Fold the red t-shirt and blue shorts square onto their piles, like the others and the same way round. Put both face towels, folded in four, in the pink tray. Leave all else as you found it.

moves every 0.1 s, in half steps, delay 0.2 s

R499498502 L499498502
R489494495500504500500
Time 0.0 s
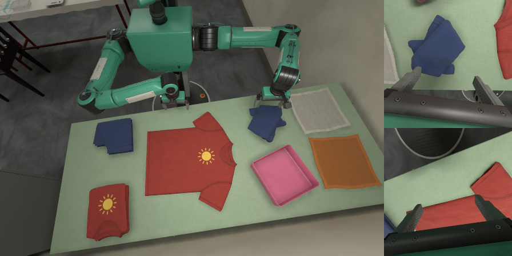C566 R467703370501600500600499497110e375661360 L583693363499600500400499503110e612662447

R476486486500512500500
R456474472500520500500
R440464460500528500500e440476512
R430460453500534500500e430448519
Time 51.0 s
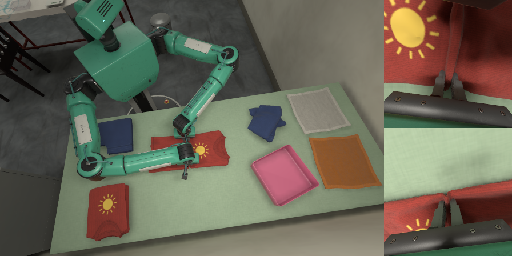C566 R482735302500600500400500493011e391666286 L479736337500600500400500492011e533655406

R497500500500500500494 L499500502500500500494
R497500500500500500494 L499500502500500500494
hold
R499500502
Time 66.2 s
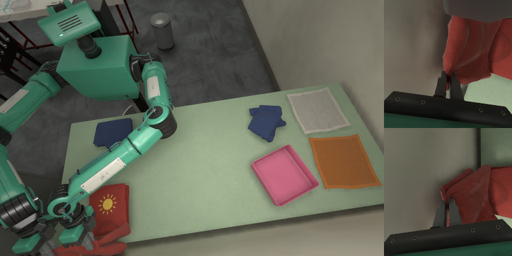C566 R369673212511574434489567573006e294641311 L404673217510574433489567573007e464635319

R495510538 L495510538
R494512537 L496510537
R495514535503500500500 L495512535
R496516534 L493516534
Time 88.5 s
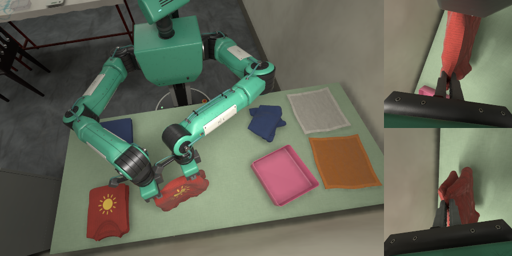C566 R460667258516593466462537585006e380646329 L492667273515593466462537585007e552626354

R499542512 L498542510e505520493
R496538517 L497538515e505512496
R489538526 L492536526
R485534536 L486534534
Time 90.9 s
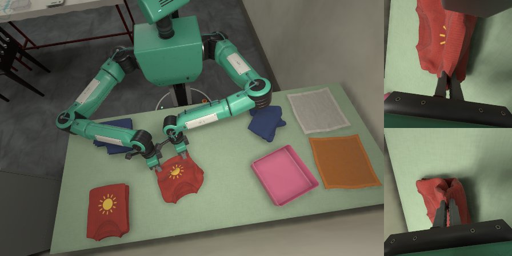C566 R446716291518590460464544582006e348673340 L478717305518590461464543583007e555643349

R489538526496500499500 L492540526497500500500e484522491
R492540526 L492540526498500499500e484522491
R492532521498498499500 L492532521498500499500e486520492
R494522515 L494522515
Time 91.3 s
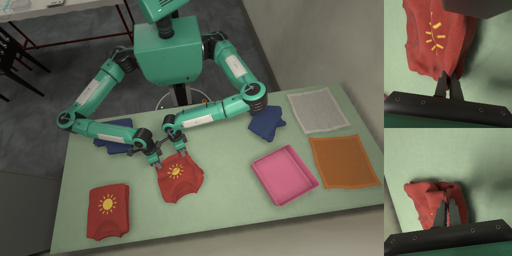C566 R444725296518589458464546581006e344677343 L476725311519589458464546581007e552646347

R499510509498500499500 L499512509
hold
hold
hold
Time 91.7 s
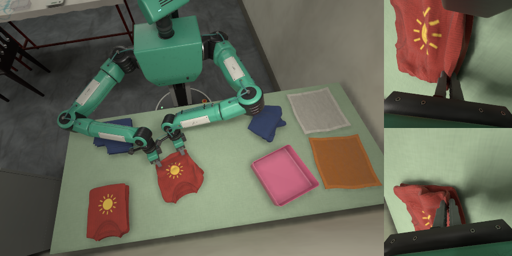C566 R442731299520588457464547581006e342680345 L474731314519589458464546581007e549649346

hold
hold
R502498501 L503498500
hold
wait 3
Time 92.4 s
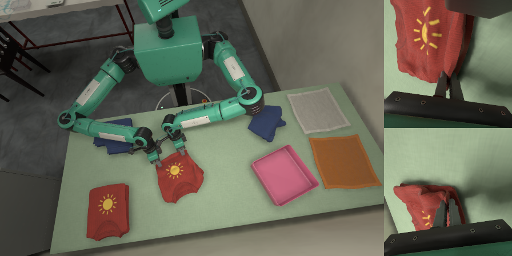C566 R442731299520588457464547581006e342680345 L474731313519589458464546581007e550649346

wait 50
R502498501500500500516 L502500501497500500515
hold
L500500503500500500500
L500498503
hold
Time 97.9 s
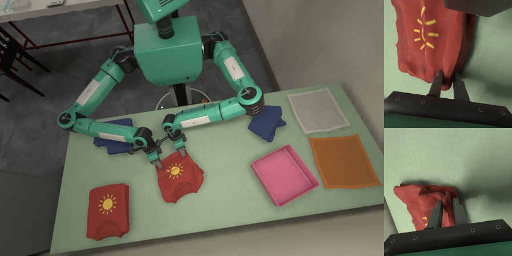C566 R442731299520588457464547581022e342680345 L475731313519588457464547581022e550649346

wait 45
R500496503 L500496503
R499482512 L498482510
R495466521 L493466520500500500503
R490452522502498504500 L493452524503504500500
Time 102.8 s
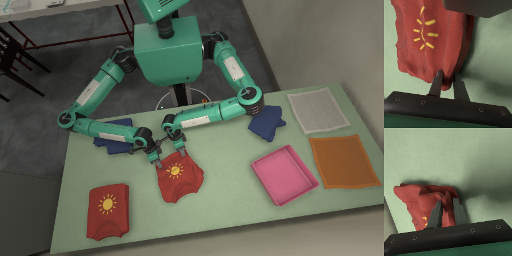C566 R442730299520588457464547581022e342680345 L474730314519588457464547581022e549649346

R486448520505494506508 L495448521507508500505
R485454511512486511500 L505454506515514503500
R485462504517480514513e502464494 L516462491522520503506
R483470496519476518500 L525470481525524503500
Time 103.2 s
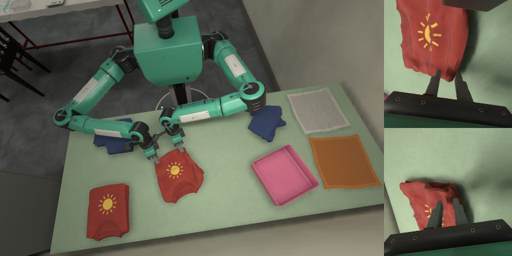C566 R440721303518590460461544581030e340676346 L473721318517590460467544584030e550645347

R485474494519476518506 L529474476525526503505
R485476494520476517500 L531478473525526503500
R486480492520476517503 L531482473525526503503e528506510
R486488492516474516500 L528490473520526502500
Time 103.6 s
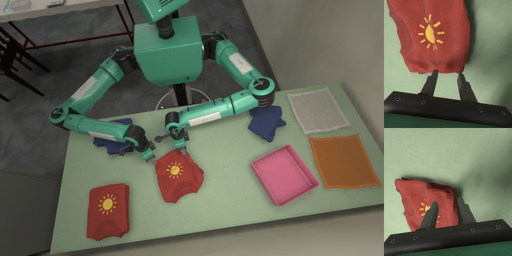C566 R436715302512596476443527577041e341670344 L478715313510596474482527595041e559643351

R487494494511472512500 L524494473514528500500
R489496495506470509500 L523498474510530500500
R490496493504466505500 L522498472506532499500
R490496493502464504500 L522498472504534498500
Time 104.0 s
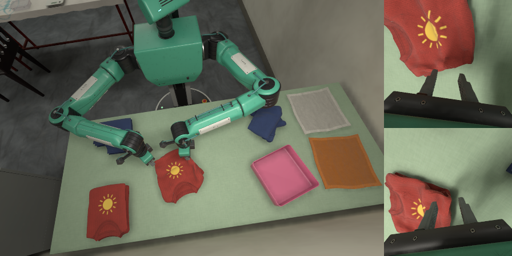C566 R433713300506599488427513567044e344666342 L483713307505599487501513599044e564645352

R490496493502464504504 L521500471503534500503
R492496494502464504500 L521500471503532500500
R493496493502466504500 L521500471503532500500e498504499
R493496493500466503500 L518498471503532500500e497504498
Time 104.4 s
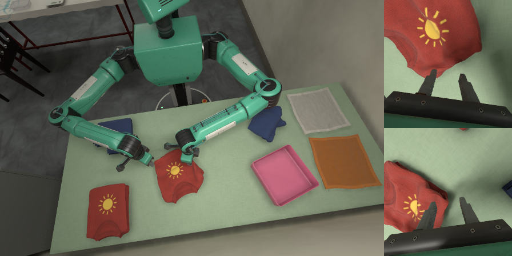C566 R431713298506599491411509545048e344666342 L488714301502599489525510596047e566648353

R492496494500464503500 L518498471503532500500
R492496494502464504500 L519502469503532500500
R493498495502466504503 L519504469503532500500
R493498495502464504500 L519504469504534498500
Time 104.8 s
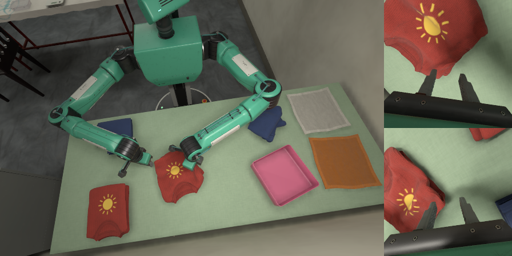C566 R429712296505600494403506521048e344666342 L492714294501600492547507588047e566649352

R493498495502464504500 L516504470504534498500
R495496494502466504500 L515504469503532500500
R496496495502466504500e506492495 L515506469503532500500
R495496497502464504500 L517508468503532500500
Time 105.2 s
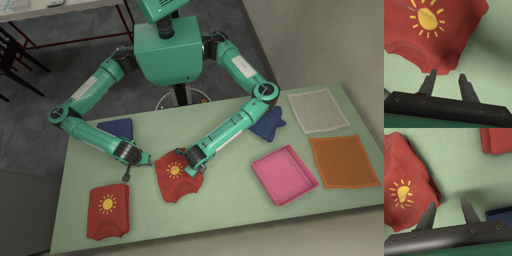C566 R428712295503600497400503495051e344666342 L495715287500600495567504574047e565652351

R495496497500464503503 L516510467503532500503
R498498496502464504500 L514512466503534500500e475508490
R498498496502466504503 L513512468501532498500e474508489
R500498497500472503500 L511508474501526498500
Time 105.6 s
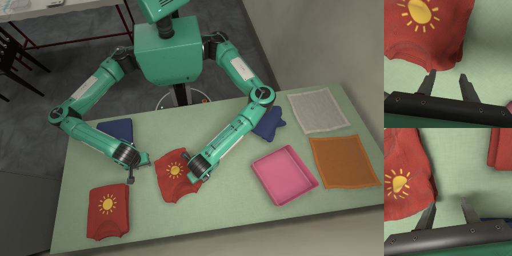C566 R427712294502600499405501470054e345664341 L498717280500600498583502556050e562655350

R498498499500480503500 L508506481501518498500
L504504491500510500500
R500498503500498500500
hold
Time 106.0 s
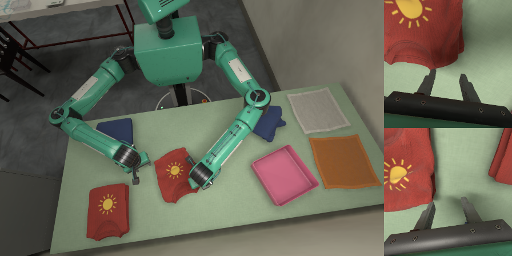C566 R426712293499600500412499453055e347664341 L500719274500600499591500542050e557656348

hold
hold
hold
L499504502
L496512502
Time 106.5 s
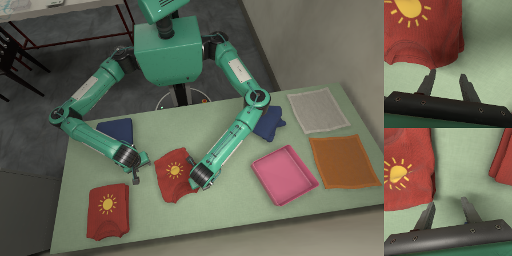C566 R426712293500600500412500453055e346664341 L500720274500600499591500541050e557657348

L492522501
L490530500502500501500
L490534500
L492534501
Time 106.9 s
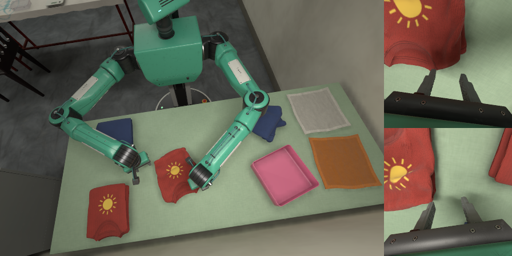C566 R426712293500600500412500453055e346664341 L499723274500600499591500541050e557658347

L492530501
L492530501
L492526501
L494518501
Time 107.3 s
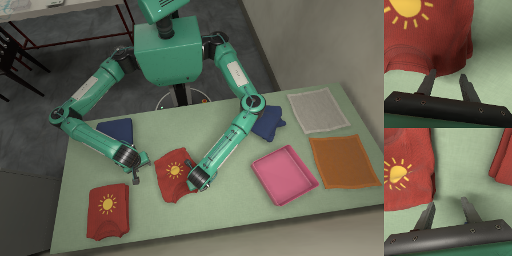C566 R426712293500600500412500453055e346664341 L497730274500600500591500541050e554663347

L497508500
hold
hold
hold
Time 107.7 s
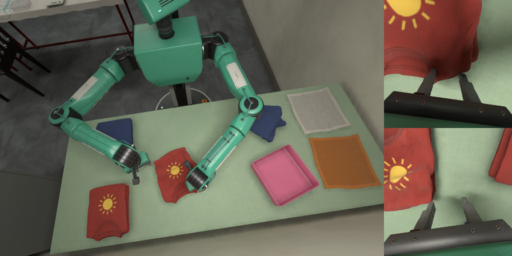C566 R426712293500600500412500453055e346664341 L496734274500600500591500541050e553665346

L502500504
L502502504
L500504503
L502504501
L502504501
L502504501
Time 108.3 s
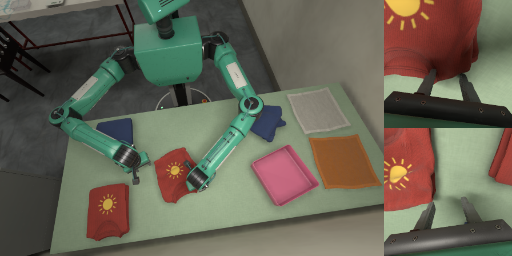C566 R426712293500600500412500453055e346664341 L496735274500600500591500541050e553666346

L500504503
L500502503
L500502503500500500490
L500504503
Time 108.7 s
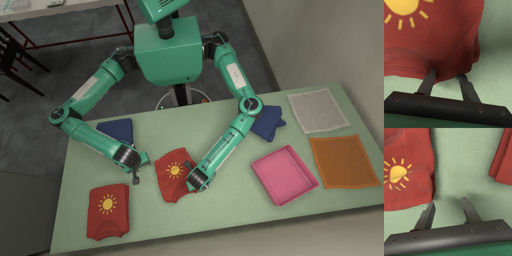C566 R426712293500600500412500453055e346664341 L496736274500600500591500541050e553666346

L500504503
L502504501
hold
L500504503
